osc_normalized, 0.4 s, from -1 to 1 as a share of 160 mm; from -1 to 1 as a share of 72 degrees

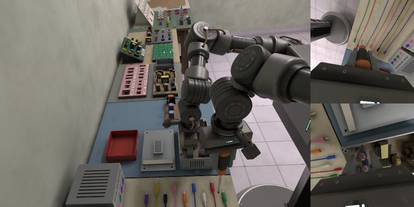R 487 0 62, 0 0 -100, 2 -100 0, 42. L 419 224 272, 0 0 -100, 98 18 0, 29. Camera 528 615 782, 9 -79 -61, -99 -4 -10

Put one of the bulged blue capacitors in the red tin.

[0.000, 0.001, -0.118, 0.000, 0.000, 0.000, 0.24, 0.000, 0.000, 0.000, 0.000, 0.000, 0.000, 1.00]
